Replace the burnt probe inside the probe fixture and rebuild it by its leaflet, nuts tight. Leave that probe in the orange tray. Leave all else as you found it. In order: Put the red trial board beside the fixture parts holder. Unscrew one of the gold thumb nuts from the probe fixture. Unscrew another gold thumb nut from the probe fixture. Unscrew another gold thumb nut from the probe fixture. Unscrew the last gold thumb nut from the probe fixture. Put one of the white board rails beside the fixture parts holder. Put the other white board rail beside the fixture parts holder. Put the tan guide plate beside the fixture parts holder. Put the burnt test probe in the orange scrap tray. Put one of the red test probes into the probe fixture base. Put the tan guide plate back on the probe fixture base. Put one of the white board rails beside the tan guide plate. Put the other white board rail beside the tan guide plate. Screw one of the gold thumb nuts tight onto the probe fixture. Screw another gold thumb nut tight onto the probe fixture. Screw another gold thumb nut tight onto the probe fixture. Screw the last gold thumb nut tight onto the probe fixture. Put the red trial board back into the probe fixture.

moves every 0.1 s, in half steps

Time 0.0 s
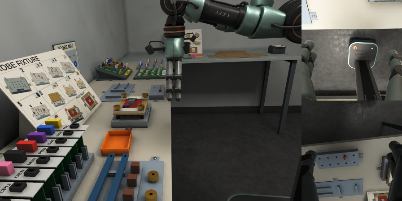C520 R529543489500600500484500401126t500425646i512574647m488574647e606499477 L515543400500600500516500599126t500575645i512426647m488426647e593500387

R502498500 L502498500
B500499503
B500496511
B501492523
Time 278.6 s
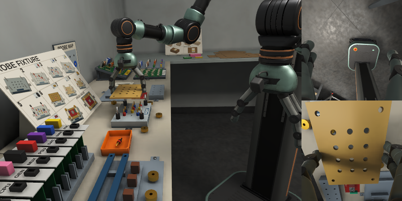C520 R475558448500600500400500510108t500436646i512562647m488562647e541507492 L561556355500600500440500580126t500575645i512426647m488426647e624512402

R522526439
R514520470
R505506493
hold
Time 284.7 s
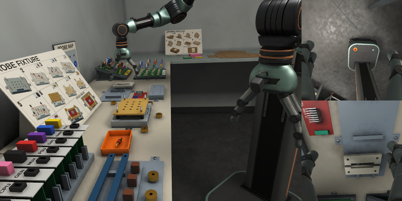C520 R461561527500600499400500510125t500429645i512571647m488570646e536483550 L561556355500600500440500580126t500575645i512426647m488426647e624512402

R482506615
R484510609
R487524588
R491536560
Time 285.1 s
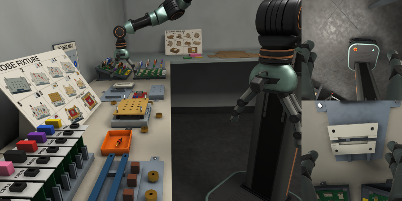C520 R458565548500600499401500510125t500429645i512571647m488570646e533479552 L561556355500600500440500580126t500575645i512426647m488426647e624512402

R498528529
hold
hold
hold
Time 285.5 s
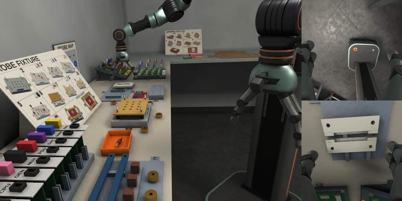C520 R457568550500600499400500510125t500429645i512571647m488570646e532481549 L561556355500600500440500580126t500575645i512426647m488426647e624512402

hold
hold
R504518498
R506538497
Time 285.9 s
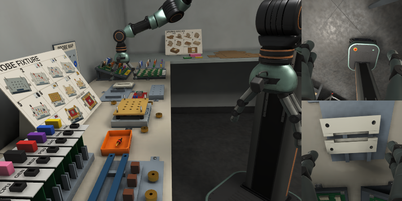C520 R458571550500600499401500510125t500429645i512571647m488570646e532482547 L561556355500600500440500580126t500575645i512426647m488426647e624512402

R506542497502500500500
R502534498
R504518498
R504504499
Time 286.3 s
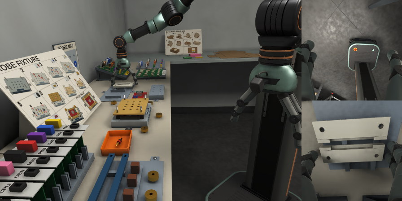C520 R458577550500600500400500510125t500429645i512571647m488570646e530486541 L561556355500600500440500580126t500575645i512426647m488426647e624512402

hold
hold
hold
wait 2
R504494498
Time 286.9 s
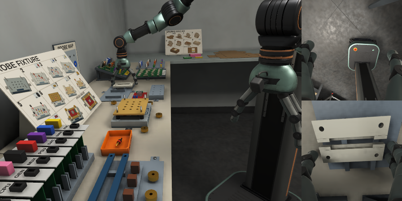C520 R458577550500600500400500510125t500429645i512571647m488570646e530486541 L561556355500600500440500580126t500575645i512426647m488426647e624512402

hold
hold
hold
Rt500506500i500496500m500495500
hold
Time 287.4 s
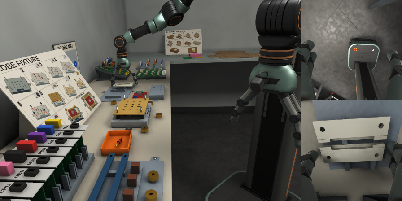C520 R458577550500600500400500510123t500430646i512570647m488569647e530486541 L561556355500600500440500580126t500575645i512426647m488426647e624512402

Ri500496500m500495500
Rt500503500i500496500m500495500
Ri500496500m500495500
Rt500502500i500496500m500495500
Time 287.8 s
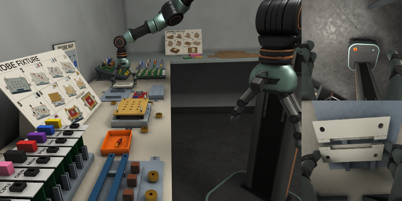C520 R458577550500600500400500510111t500435646i512564647m488563647e530485541 L561556355500600500440500580126t500575645i512426647m488426647e624512402

Rt500498500i500497499m500501500
Ri500497499m500501500
Ri500496500
Rt500508501i500497501m500494501
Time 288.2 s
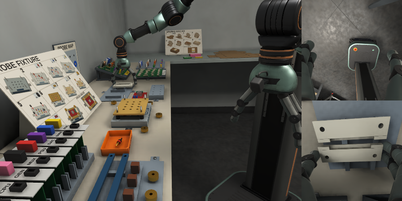C520 R458577550500600500400500510112t500433645i512561646m488563646e530485541 L561556355500600500440500580126t500575645i512426647m488426647e624512402

Rt500515502i500492502m500488502
Rt500521502i500487502m500484502
Rt500518502i500485502
Rt500519502i500485502m500484501
Rt500518502
hold
Rt500519502m500485501
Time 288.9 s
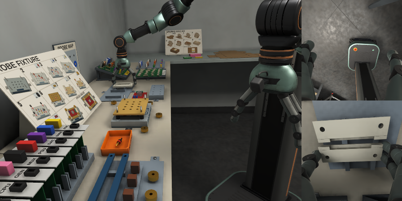C520 R458577550500600500400500510107t500436646i512560647m488560647e530485541 L561556355500600500440500580126t500575645i512426647m488426647e624512402

R502492500
R502480500
R506464487
R511446462
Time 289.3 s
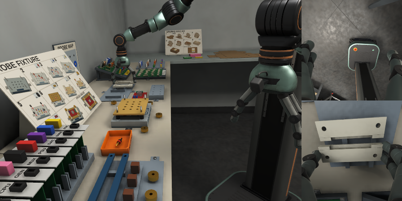C520 R458574549500600500400500510107t500436646i512560647m488560647e532484545 L561556355500600500440500580126t500575645i512426647m488426647e624512402

R520446433
R526460404
R528476390
R528480384
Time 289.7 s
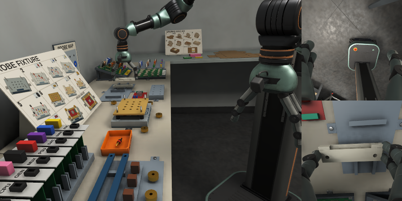C520 R462566531500600501400500510107t500436646i512560647m488560647e536484550 L561556355500600500440500580126t500575645i512426647m488426647e624512402

R526480388
R528482388
R528482390
R528482390
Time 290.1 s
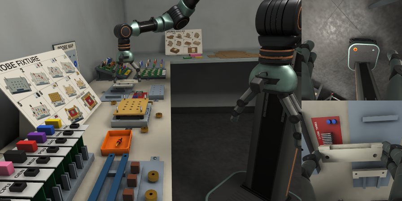C520 R467563510500600501400500510107t500436646i512560647m488560647e538492542 L561556355500600500440500580126t500575645i512426647m488426647e624512402

R526482390
R526482390
R526482388
R528482388
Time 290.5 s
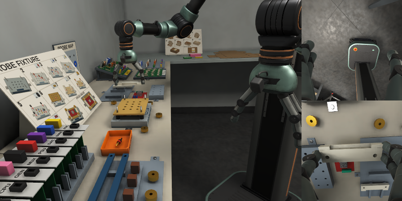C520 R472559486500600501400500510107t500436646i512560647m488560647e540502526 L561556355500600500440500580126t500575645i512426647m488426647e624512402

R528482388
R528484390
R526498402
R521520425
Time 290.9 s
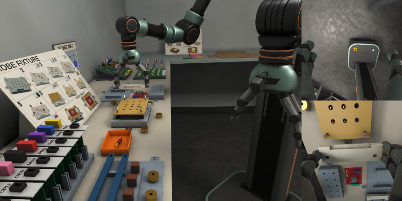C520 R477556462500600500400500510107t500436646i512560647m488560647e543508504 L561556355500600500440500580126t500575645i512426647m488426647e624512402

R513528456
R506514483498500500500
R502502500
hold
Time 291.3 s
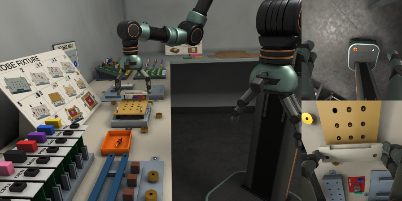C520 R479561454500600500401500510107t500436646i512560647m488560647e545509499 L561556355500600500440500580126t500575645i512426647m488426647e624512402

hold
hold
hold
R502498502
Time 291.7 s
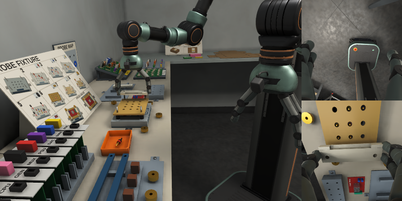C520 R479561454500600500401500510107t500436646i512560647m488560647e545509499 L561556355500600500440500580126t500575645i512426647m488426647e624512402

hold
R502498502
hold
hold
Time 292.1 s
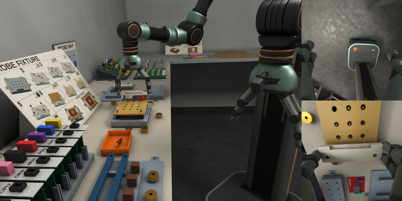C520 R479561454500600500401500510107t500436646i512560647m488560647e545509499 L561556355500600500440500580126t500575645i512426647m488426647e624512402

R502498502496500499500
R500498502492500497500
R500500502
R502504502
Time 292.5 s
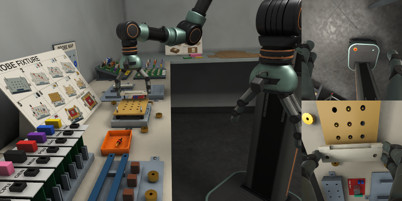C520 R479561454501600496401502510107t500436646i512560647m488560647e544509501 L561556355500600500440500580126t500575645i512426647m488426647e624512402

R504508501
R502512500
R502516500
R502514500
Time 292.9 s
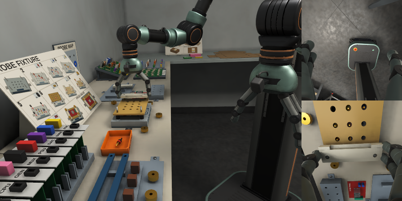C520 R479564454501600496401502510107t500436646i512560647m488560647e545509501 L561556355500600500440500580126t500575645i512426647m488426647e624512402

R502508502i500487501
R502502502
R502500502
hold
R502498498
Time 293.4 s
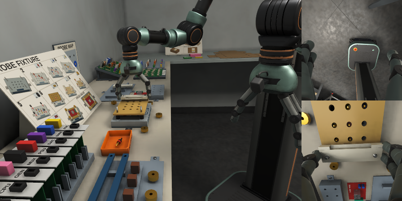C520 R479566455501600496401502510107t500436646i512560647m488560647e545509501 L561556355500600500440500580126t500575645i512426647m488426647e624512402

R502498498
R504498499
hold
R504500501
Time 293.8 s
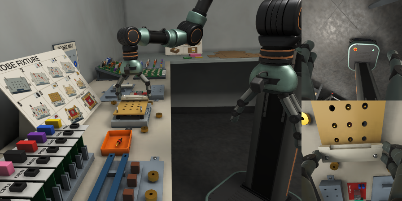C520 R479566454501600496401502510107t500436646i512560647m488560647e545509501 L561556355500600500440500580126t500575645i512426647m488426647e624512402

hold
R502500502
R500502500
R500506500
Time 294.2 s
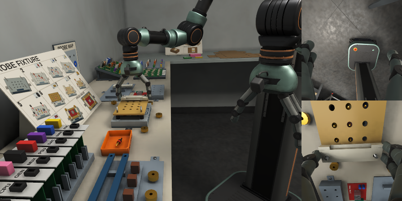C520 R479567455501600496401502510107t500436646i512560647m488560647e545509501 L561556355500600500440500580126t500575645i512426647m488426647e624512402

R502506500
hold
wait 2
R502500502t500510501i500494501m500492501
Rt500499500i500499500m500499500
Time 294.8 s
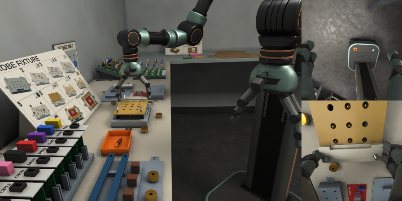C520 R479568454501600496401502510107t500436646i512560647m488560647e545509500 L561556355500600500440500580126t500575645i512426647m488426647e624512402

Rt500498500i500501500m500501500
Rt500497500i500503500m500503500
Rt500497500i500504500m500504500
R502494500t500494500i500508500m500508500
R502474500t500496500
R501452506t500498500
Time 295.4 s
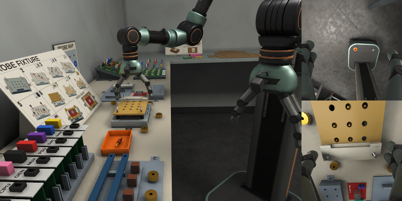C520 R479565455501600496401502510124t500428645i512569647m488569646e545509501 L561556355500600500440500580126t500575645i512426647m488426647e624512402

R494446529t500501500
R487450558
R479472587
R475494606502500500500
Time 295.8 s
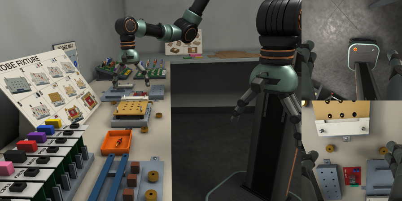C520 R476557465501600496401501510123t500429645i512569647m488569646e541507512 L561556355500600500440500580126t500575645i512426647m488426647e624512402

R472504614
R472506612
R472506612
R472506614502500502500
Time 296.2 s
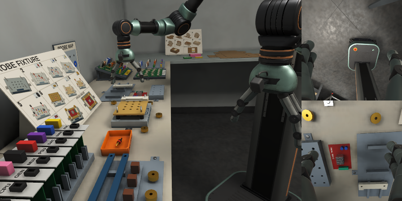C520 R469559493501600497401501510123t500429645i512569647m488569646e538498532 L561556355500600500440500580126t500575645i512426647m488426647e624512402

R474506610
R474506610502500502500
R474504612
R474504612
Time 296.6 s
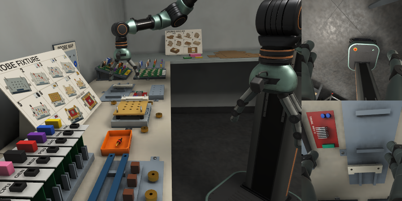C520 R462560517501600498400501510123t500429645i512569647m488569646e536488545 L561556355500600500440500580126t500575645i512426647m488426647e624512402

R472508614502500502500
R473514606
R480528583
R487538558502500502500
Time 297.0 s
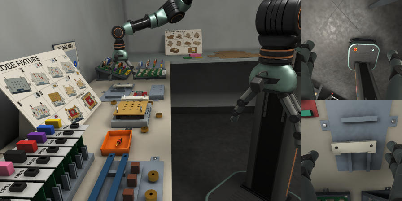C520 R457566538500600499401500510123t500429645i512569647m488569646e533482548 L561556355500600500440500580126t500575645i512426647m488426647e624512402

R497526525
R503508506
hold
hold
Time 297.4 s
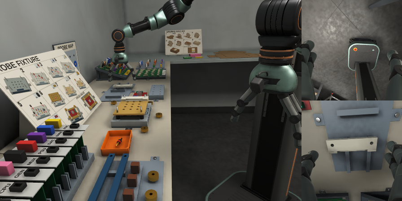C520 R456568540500600500400500510123t500429645i512569647m488569646e532484546 L561556355500600500440500580126t500575645i512426647m488426647e624512402

hold
R502496500
hold
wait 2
R502516500
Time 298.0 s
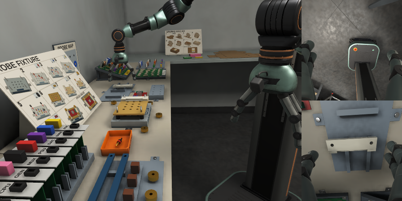C520 R456568540500600500400500510123t500429645i512569647m488569646e532484546 L561556355500600500440500580126t500575645i512426647m488426647e624512402

R502536500
R504542498
R504534498500498500500
R504518498
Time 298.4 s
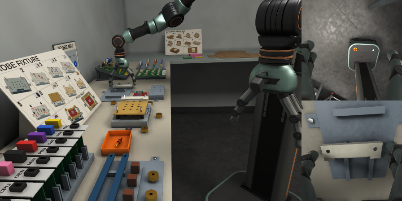C520 R456575540500600500400500510123t500429645i512569647m488569646e530488539 L561556355500600500440500580126t500575645i512426647m488426647e624512402

hold
R504498499
hold
Rt500505500i500496500m500495500
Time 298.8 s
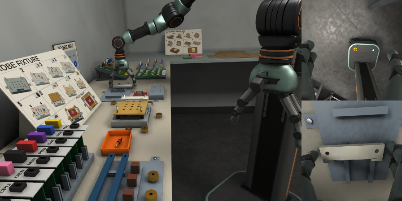C520 R456577540500600500400500509123t500429645i512569647m488569646e530488538 L561556355500600500440500580126t500575645i512426647m488426647e624512402

Rt500506500i500495500m500494500
hold
Rt500503500i500496500m500495500
Rt500502500i500496500m500495500
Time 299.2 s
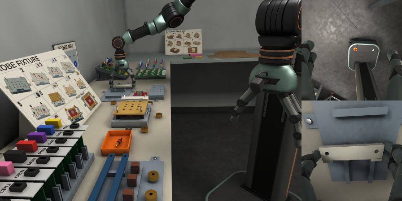C520 R456577540500600500400500509112t500435645i512564647m488563646e530488538 L561556355500600500440500580126t500575645i512426647m488426647e624512402

Rt500502500i500496500m500494500
Rt500498500i500496500m500500501
Rt500501501i500499500m500499501
Rt500509502i500496501m500494501
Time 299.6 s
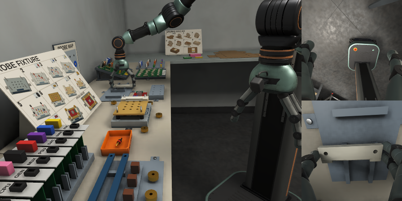C520 R456577540500600500400500509111t500433645i512561647m488562647e530488538 L561556355500600500440500580126t500575645i512426647m488426647e624512402

Rt500517503i500491502m500487502
Rt500520502i500487502m500485501
Rm500485501
Rt500519502i500486501m500484501
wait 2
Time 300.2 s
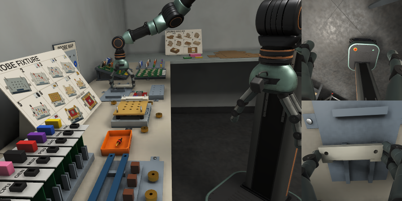C520 R456577540500600500400500509107t500436646i512560647m488560647e530488538 L561556355500600500440500580126t500575645i512426647m488426647e624512402

R502486502
R502470498
R506448483
R511434462
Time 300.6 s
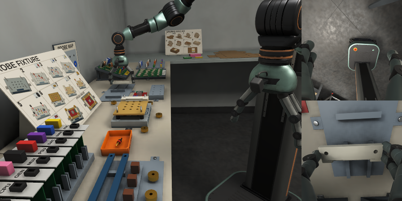C520 R456570537500600500400500509107t500436646i512560647m488560647e532486543 L561556355500600500440500580126t500575645i512426647m488426647e624512402

R517442429
R520464405
R521480393
R520484385
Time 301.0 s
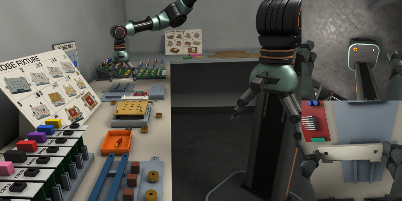C520 R460563520500600500400500509107t500436646i512560647m488560647e534488544 L561556355500600500440500580126t500575645i512426647m488426647e624512402

R520486387
R522486388
R522488390
R522488388
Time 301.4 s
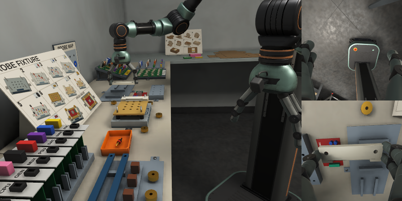C520 R464561493500600500400500509107t500436646i512560647m488560647e535497531 L561556355500600500440500580126t500575645i512426647m488426647e624512402

R522486390
R522486388
R520488391
R520488391
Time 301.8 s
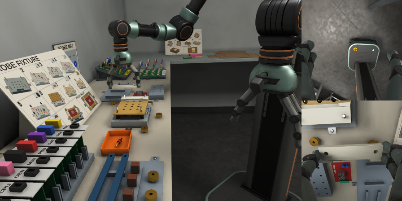C520 R468559470500600500400500509107t500436646i512560647m488560647e537504513 L561556355500600500440500580126t500575645i512426647m488426647e624512402

R522488390
R522486388
R522486388
R522488388
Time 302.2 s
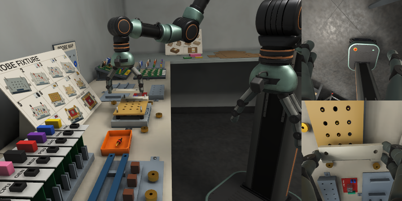C520 R472557446500600500400500509107t500436646i512560647m488560647e538505492 L561556355500600500440500580126t500575645i512426647m488426647e624512402

R522490390
R521496397
R516514417
R513530442
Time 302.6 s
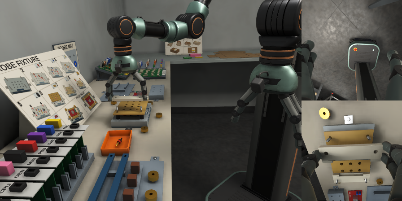C520 R476558426500600500400500509107t500436646i512560647m488560647e540501474 L561556355500600500440500580126t500575645i512426647m488426647e624512402

R507524473
hold
hold
hold
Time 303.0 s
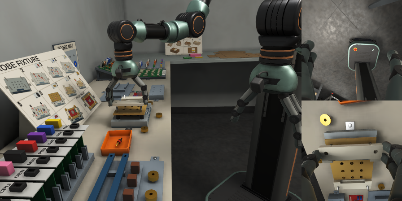C520 R476561424500600500400500509107t500436646i512560647m488560647e540500472 L561556355500600500440500580126t500575645i512426647m488426647e624512402

hold
hold
hold
R502500502
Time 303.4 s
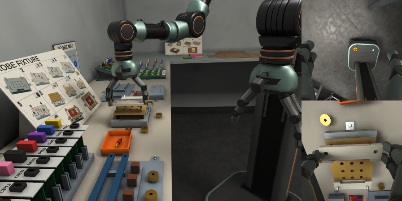C520 R476561423500600500400500509107t500436646i512560647m488560647e540500472 L561556355500600500440500580126t500575645i512426647m488426647e624512402

L502498502
hold
R502496502
hold
R502498502
R502502502496500497500
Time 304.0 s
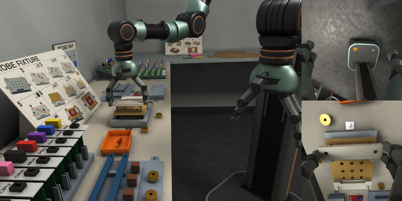C520 R476561424500600500400500509107t500436646i512560647m488560647e540500472 L561556355500600500440500580126t500575645i512426647m488426647e624512402

R502508502t500518502m500484502
R502512502
R502514502
R502514502
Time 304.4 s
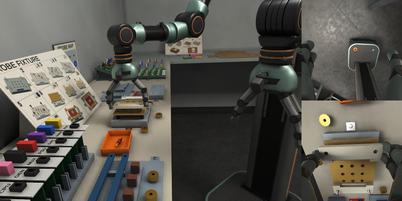C520 R476564424502600498400502509107t500436646i512560647m488560647e539500472 L561556355500600500440500580126t500575645i512426647m488426647e624512402

R502512502
R502506502
hold
R500498502
